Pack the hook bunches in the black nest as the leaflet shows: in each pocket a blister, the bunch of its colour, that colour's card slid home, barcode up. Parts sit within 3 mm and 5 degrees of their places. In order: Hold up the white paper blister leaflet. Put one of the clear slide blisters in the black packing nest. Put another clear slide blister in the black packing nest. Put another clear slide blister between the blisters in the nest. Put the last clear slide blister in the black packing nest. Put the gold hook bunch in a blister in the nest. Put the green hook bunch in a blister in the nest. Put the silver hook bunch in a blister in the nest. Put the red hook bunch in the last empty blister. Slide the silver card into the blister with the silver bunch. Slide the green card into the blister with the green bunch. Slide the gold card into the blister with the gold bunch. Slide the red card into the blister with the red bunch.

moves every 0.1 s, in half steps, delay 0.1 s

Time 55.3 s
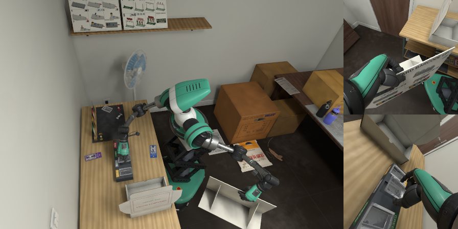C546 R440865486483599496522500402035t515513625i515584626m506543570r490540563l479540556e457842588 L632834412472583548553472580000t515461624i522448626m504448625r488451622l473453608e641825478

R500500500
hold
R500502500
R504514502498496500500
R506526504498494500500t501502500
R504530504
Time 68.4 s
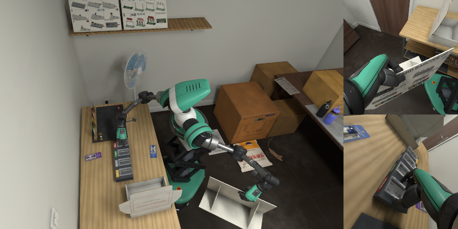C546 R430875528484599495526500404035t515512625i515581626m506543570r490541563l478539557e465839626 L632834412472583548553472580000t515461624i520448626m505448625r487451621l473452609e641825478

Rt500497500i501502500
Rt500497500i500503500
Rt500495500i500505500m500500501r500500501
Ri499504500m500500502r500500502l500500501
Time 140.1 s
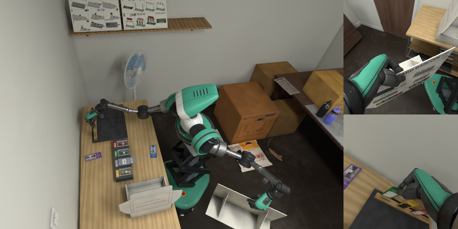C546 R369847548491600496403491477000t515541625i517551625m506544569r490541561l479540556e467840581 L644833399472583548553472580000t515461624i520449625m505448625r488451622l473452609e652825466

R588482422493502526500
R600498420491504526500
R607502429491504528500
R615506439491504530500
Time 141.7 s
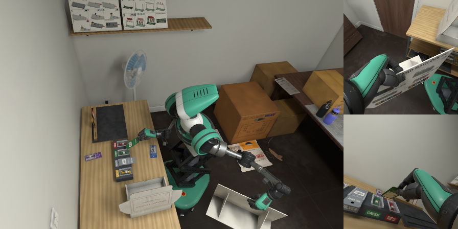C546 R465850517418554481445416498000t515541625i517551625m506544569r490541561l479540556e539874604 L644833399472583548553472580000t515460624i520448626m505448625r488450621l473452609e652825466

R528534491498500506500
R510522494
R504510498
R500502500
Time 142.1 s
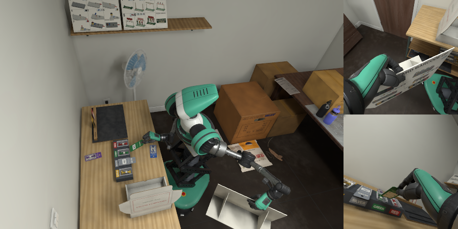C546 R470855515416550480449414500000t515541625i517551625m506544569r490541561l479540556e541873607 L644834399472583548553472580000t515460624i520448626m505448625r487450621l473452609e652825466

hold
hold
hold
R496508502494500500500
R490518502490498500500
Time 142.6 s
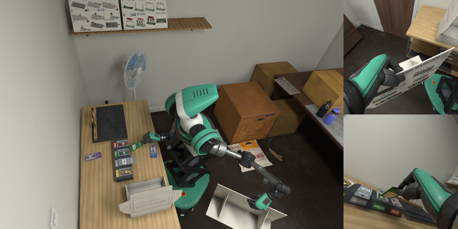C546 R470855515416550480449414500000t515541625i517551625m506544569r490541561l479540556e541873607 L644834399472583548553472580000t515460624i520448626m505448625r487450621l473452609e652825466

R490520500492498500500
R494514498
R494510498
R492510498
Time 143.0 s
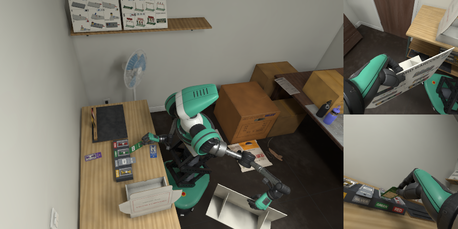C546 R469859515416550477448414504000t515541625i517551625m506544569r490541561l479540556e540872608 L644834399472583548553472580000t515460624i520448626m505448625r487450621l473452609e652825466

R492508498
R494508500
R504514502
R512522503
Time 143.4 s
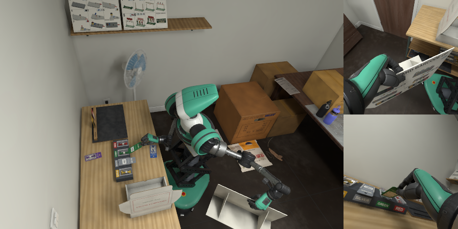C546 R467861514416549477448414504000t515541625i517551625m506544569r490541561l479540556e539873608 L644834399472583548553472580000t515460624i520448626m505448625r487450621l473452609e652825466

R516530503
R514536505
R510536504
R508532502
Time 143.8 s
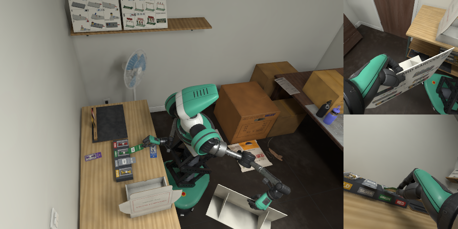C546 R470868515416549477449414504000t515541625i517551625m506544569r490541561l479540556e540872610 L644834399472583548553472580000t515460624i520448626m505448625r487450621l473452609e652825466

R504528500
R498526500
R494518500
R492514500 Lr500501500l500501500
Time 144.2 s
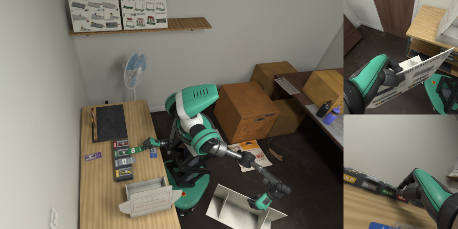C546 R471874515416549477449414504000t515541625i517552626m506544569r490541561l479540556e540871610 L644834399472583548553472580000t515460624i520448626m505448625r487450621l473452609e652825466

R488510497
R486508497
R490504498
Lr501503499l501501499
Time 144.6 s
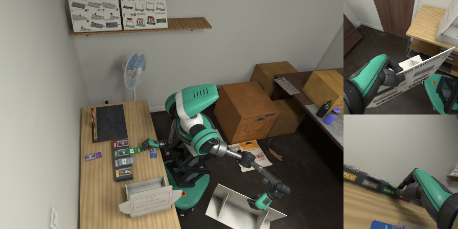C546 R469876515416549477449414504000t515540625i516552626m506544569r490541561l479540556e539872609 L644834399472583548553472580000t515460624i520448626m505448625r487449621l472452609e652825466

hold
hold
R504500502
R508500502
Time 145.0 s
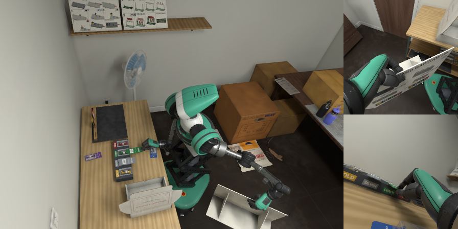C546 R468876515416549477449414504000t515540625i516552626m506544569r490541561l479540556e538872609 L644834399472583548553472580000t515460624i520448626m505448625r488450621l473452608e652825466

R514498503
R520498505
R526498507
R530494507
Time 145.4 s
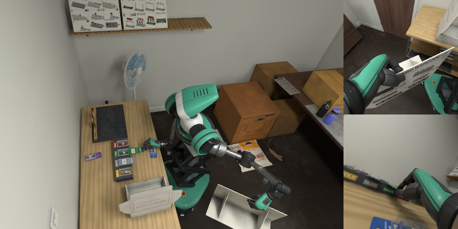C546 R471876515416550477448414504000t515540625i516552626m506544569r490541561l479540556e540871610 L644834399472583548553472580000t515460624i520448626m505448625r488450621l473452608e652825466

R532478507
R530458509
R510438504
R490424498
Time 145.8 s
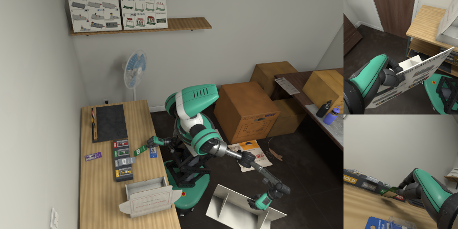C546 R478870517416550477448415503000t514541625i516552626m506544569r490541561l479540556e543870613 L644834399472583548553472580000t515460624i520448626m505448625r488450621l473452608e652825466

R474420495
R468428493
R478456495
hold
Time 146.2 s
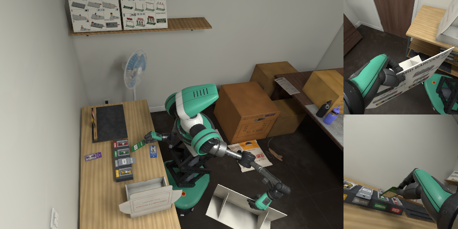C546 R474855516416550477448415503000t514541625i516552626m506544569r490541561l479540556e544872609 L644834399472583548553472580000t515460624i520448626m505448625r488450621l473452608e652825466

hold
R500500502
hold
hold
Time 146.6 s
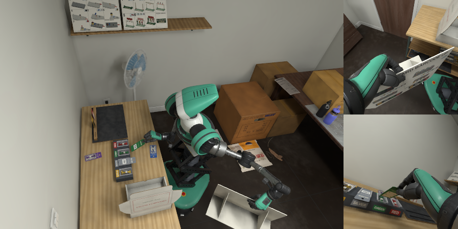C546 R473853516416550477448414503000t514541625i516552626m506544569r490541561l479540556e543872608 L644834399472583548553472580000t515460624i520448626m505448625r488450621l473452608e652825466

R494510500500504500500
R488520497498506500500
R486522497496506500500
R490520498498506500500
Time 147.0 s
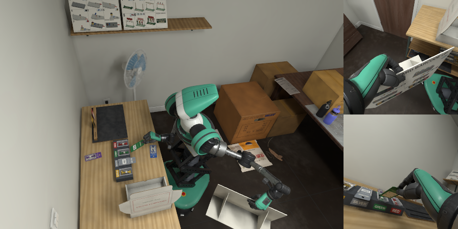C546 R471856515416549479449414506000t514541625i516552626m506544569r490541561l479540556e543873607 L644834399472583548553472580000t515460624i520448626m505448625r488450621l473452608e652825466

R494516500
R496514500
R494512500
R492510500
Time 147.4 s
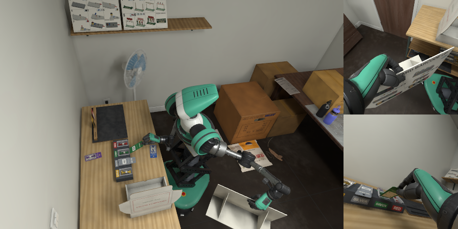C546 R470859515415549480449414507000t514541625i516552626m506544569r490541561l479540556e543873605 L644834399472583548553472580000t515460624i520448626m505448625r488450621l473452608e652825466

R492508498
R494508498
R502514502
R510522504
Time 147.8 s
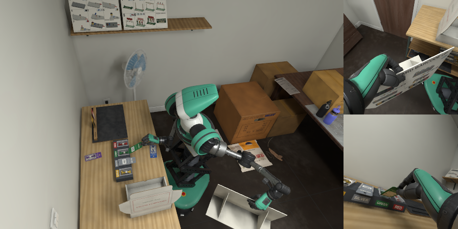C546 R468862515415549480449414507000t514541625i516552626m506544569r490541561l479540556e542873605 L644834399472583548553472580000t515460624i520448626m505448625r488450621l473452608e652825466

R516530505
R516534503
R510534502
R506532502
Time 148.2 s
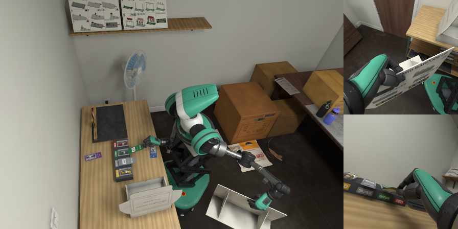C546 R472868515415549480449414507000t514541625i516552626m506544569r490541561l479540556e543872607 L644834399472583548553472580000t515460624i520448626m505448625r488450621l473452608e652825466

R502530502
R500524502
R496518500
R492514498
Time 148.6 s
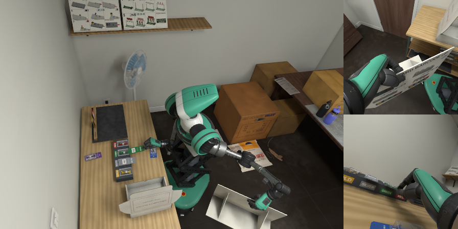C546 R472874516415549480449414507000t514541625i516553626m506544569r490541561l479540556e542872608 L644834399472583548553472580000t515460624i520448626m505448625r488450621l473452608e652825466

R486510497
R486506497
R492504498
hold
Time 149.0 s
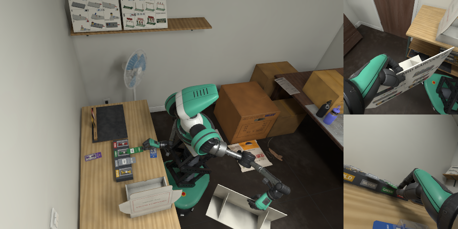C546 R469876515415549481449414507000t514541625i516553626m506544569r490541561l479540556e541873607 L644834399472583548553472580000t515460624i520448626m505448625r488450621l473452608e652825466

hold
hold
hold
Rt501504499i500498500
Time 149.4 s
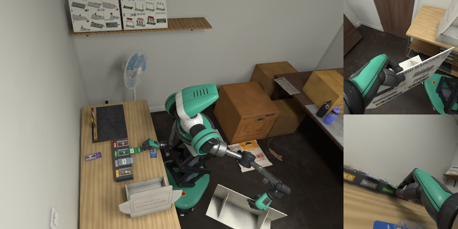C546 R469876515415549481449414507000t514541625i516553626m506544569r490541561l479540556e541873607 L644834399472583548553472580000t515460624i520448626m505448625r488450621l473452608e652825466

Rt500499500i500501500
hold
Rt500498500i500501500
Rt500498500i500502500
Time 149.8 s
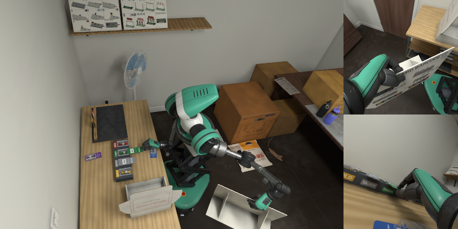C546 R469876515415549481449415507000t514539625i516555626m506544569r490541561l479540556e541873607 L644834399472583548553472580000t515460624i520448626m505448625r488450621l473452608e652825466

Rt500497500i499503500
Rt500493500i499507500m500500502r500500502l500500501
Rt501493499i499507499l500500502
Rm500500502r500499503
Rm500500502r500500502l500500502
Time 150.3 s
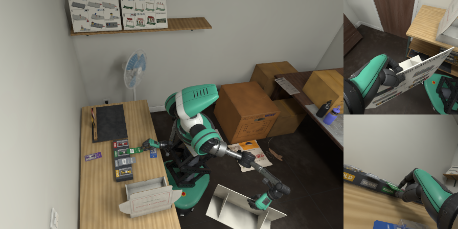C546 R469876515415549481449415507004t514533625i515560626m506544570r490541563l478540557e541873607 L644834399472583548553472580000t515460624i520448626m505448625r488450621l473452608e652825466

Ri500501500m500500502r500500502
Rm500500502r500500502
R502500502m500500502l501500501
R510500506
R516498509
